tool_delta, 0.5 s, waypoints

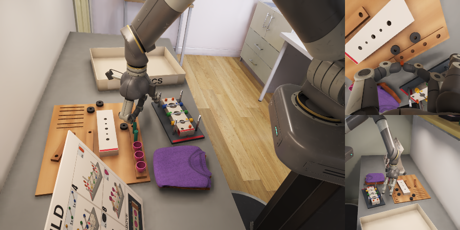R -61 531 628, 0 100 0, 36 0 93, 2, tips 0 -15 158, 30 119 162, 0 11 160, -30 119 162. Camera 588, 9 62 78, 99 -14 0

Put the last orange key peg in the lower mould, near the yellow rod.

R442520439501500437498t500505497i500485510m500493496r500485510
